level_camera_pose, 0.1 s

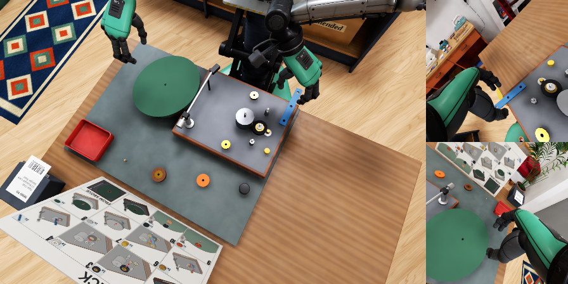R -239 538 435, 0 100 1, -47 1 -88, 48, tips 15 15 125, 24 79 126, 7 79 125, -10 40 66, -21 39 59. L 179 608 328, -3 100 -1, -78 -1 62, 49, tips 15 -11 125, 24 -75 126, 6 -75 126, -10 -40 66, -21 -39 59. Base. Camera 1588, -6 95 30, 100 6 0
R440635359500600501453501412048t500500500i500500500m500500500r500500500l500500500 L545652332497600499422499562049t500500500i500500500m500500500r500500500l500500500 B500500500

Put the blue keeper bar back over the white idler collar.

R440634359500600501453501412049m500501500r500500499 L549653336498600500414499551037t500490500i500505500m500505500
